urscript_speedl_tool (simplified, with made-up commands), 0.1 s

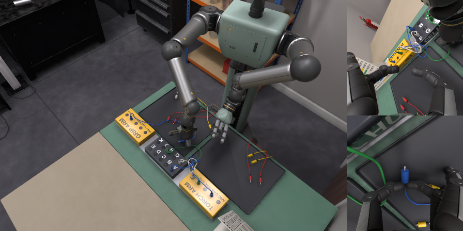R 48 1264 745, -3 100 5, -30 -6 95, 0, tips 0 -9 128, 23 86 141, 0 8 131, -23 91 139. L 168 1074 657, -50 59 -63, -6 71 70, 23, tips 0 21 129, 23 -102 129, 0 -19 131, -23 -103 129. Base. Camera 1271, -1 81 59, 100 1 0

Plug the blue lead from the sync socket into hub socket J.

right: speedl(in_tool([0.000, 0.000, 0.000, 0.00, 0.00, 0.00]), a=5)
right: rq_move(255)
right: set_thumb([0.000, -0.105, 0.050])
right: set_index([0.000, 0.060, -0.037])
right: set_middle([0.000, 0.140, 0.076])
right: set_ring([0.000, 0.032, -0.026])
left: speedl(in_tool([0.000, 0.000, 0.000, 0.00, 0.00, 0.00]), a=5)
left: rq_move(209)
left: set_thumb([0.000, 0.000, 0.000])
left: set_index([0.000, 0.000, 0.000])
left: set_middle([0.000, 0.000, 0.000])
left: set_ring([0.000, 0.000, 0.000])
set_base([0.000, 0.000, 0.00])
